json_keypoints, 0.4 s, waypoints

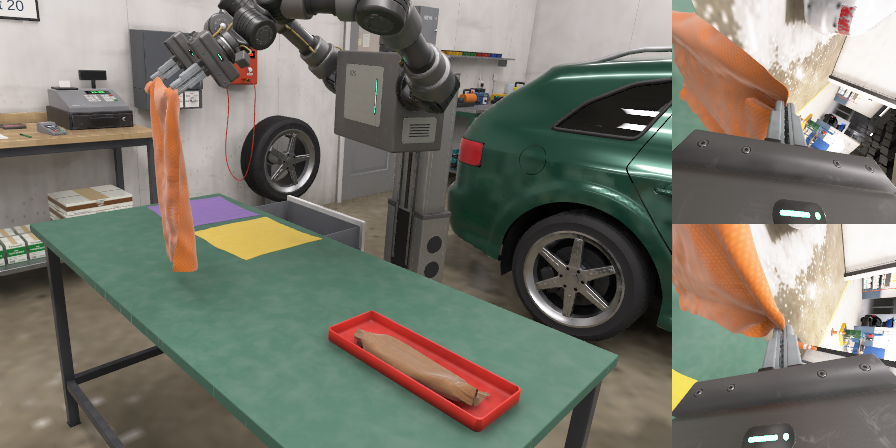R 718 -33 1302, 79 2 -61, 61 -5 79, 2. L 721 230 1302, 79 -6 -61, 61 0 79, 3. Base. Camera 959 1384 1389, -46 -83 -31, -88 47 5
{"right": {"points": [623.5, -35.6, 1375.9, 711.4, -32.1, 1293.6, 725.1, -33.1, 1311.0]}, "left": {"points": [626.1, 236.3, 1375.7, 727.7, 229.5, 1311.2, 713.8, 229.5, 1293.3]}, "base": [0.0, 0.0, 0.000]}

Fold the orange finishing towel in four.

{"right": {"points": [623.8, -35.2, 1375.9, 712.4, -31.7, 1294.5, 724.7, -32.6, 1310.2]}, "left": {"points": [626.0, 236.6, 1375.6, 728.5, 229.7, 1312.3, 712.7, 229.7, 1292.0]}, "base": [0.0, 0.0, 0.040]}
